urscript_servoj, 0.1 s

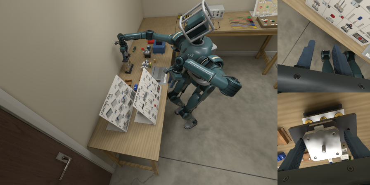R joints 91 55 -75 57 -99 104 34, 534 -491 1029, 0 0 -100, -56 -83 0, 78. L joints 137 59 -102 121 -69 91 51, 381 217 1160, 30 -6 -95, -19 -98 0, 35. Torso joints 382. Base. Camera 717 807 1912, -11 -64 -76, -92 35 -16
servoj([1.5946, 0.9671, -1.3048, 0.9906, -1.7199, 1.8156, 0.5954]) # right
rq_move(74) # right
servoj([2.3849, 1.0237, -1.7717, 2.1145, -1.1989, 1.5848, 0.8966]) # left
rq_move(174) # left
set_torso([0.382])
set_base([0.000, 0.000, 0.0000])

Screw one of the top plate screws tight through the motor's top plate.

servoj([1.6340, 0.9737, -1.2966, 1.0127, -1.7179, 1.8643, 0.5713]) # right
set_base([0.000, 0.000, 0.0003])
